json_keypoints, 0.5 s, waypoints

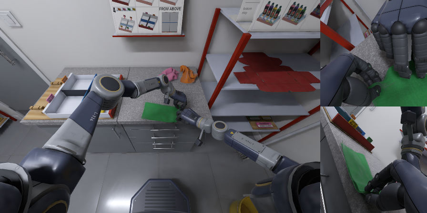R 486 -114 28, 44 34 -83, 48 69 54, 0, tips 15 38 125, 25 52 126, 5 55 126, -10 43 56, -22 42 51. L 571 -125 26, 0 -3 -100, -1 100 -3, 0, tips 16 -42 123, 24 -57 125, 6 -56 124, -10 -43 56, -22 -42 51. Base. Head 0 52. Camera 109 -2 633, 61 0 -79, 0 -100 0
{"right": {"points": [433.3, -155.2, 127.8, 481.0, -121.3, 22.5, 490.8, -107.4, 33.4], "thumb": [14.8, 38.1, 125.3], "index": [24.8, 51.8, 126.0], "middle": [4.8, 54.8, 125.6], "ring": [-10.1, 43.3, 55.8], "little": [-21.9, 42.2, 51.0]}, "left": {"points": [571.1, -120.9, 145.7, 571.3, -115.0, 25.4, 571.6, -135.0, 26.1], "thumb": [16.2, -41.5, 122.6], "index": [24.1, -56.9, 125.3], "middle": [6.0, -55.8, 124.2], "ring": [-10.0, -43.2, 56.0], "little": [-21.8, -41.9, 51.1]}, "base": [0.0, 0.0, 0.000], "head": [0.000, 0.908]}

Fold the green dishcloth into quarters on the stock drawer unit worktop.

{"right": {"points": [456.8, -161.8, 136.1, 503.4, -145.6, 26.3, 510.9, -128.7, 33.8], "thumb": [18.0, 63.6, 114.6], "index": [21.3, 39.7, 121.1], "middle": [4.9, 42.2, 119.4], "ring": [-10.0, 42.9, 55.8], "little": [-21.2, 41.3, 51.6]}, "left": {"points": [592.6, -129.4, 145.8, 592.8, -124.9, 25.5, 595.3, -144.7, 26.4], "thumb": [17.2, -55.5, 116.6], "index": [22.1, -46.9, 121.3], "middle": [5.7, -48.8, 121.0], "ring": [-10.2, -43.1, 55.6], "little": [-21.1, -41.1, 51.9]}}
